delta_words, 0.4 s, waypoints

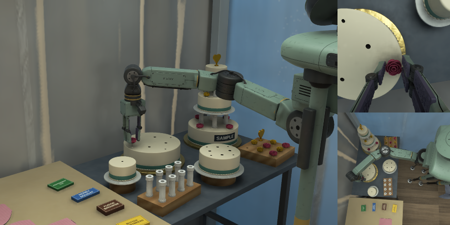R -127 597 1605, 0 100 -1, -85 -1 -53, 32. Base. Camera 727, 1 30 96, 100 -2 0

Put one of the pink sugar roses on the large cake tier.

R right 1 down 17 away 1 close 2
